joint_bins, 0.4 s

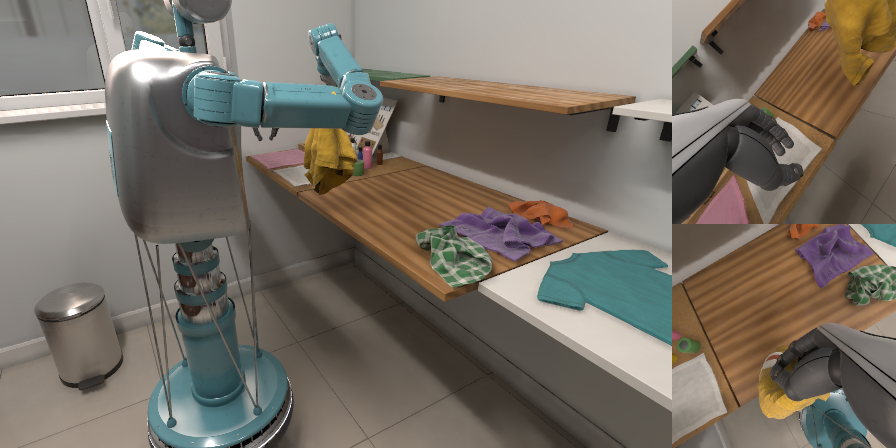R joints 87 14 -58 104 70 -103 151, 471 39 1123, 4 76 -64, 46 -59 -67, 0, tips 24 52 118, 23 59 124, 5 36 97. L joints 36 110 -48 133 79 -27 20, 370 369 984, 2 -5 -100, -94 33 -3, 23, tips 15 -28 124, 21 -67 126, 4 -66 125. Torso joints 313. Base. Camera -159 -1116 1328, 44 80 -41, 87 -49 -2

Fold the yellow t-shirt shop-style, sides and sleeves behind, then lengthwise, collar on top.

128 128 128 130 128 127 129 0 128 128 128 128 128 128 128 128 128 128 130 127 129 128 130 128 62 128 128 128 128 128 128 128 128 128 128 211 129 128
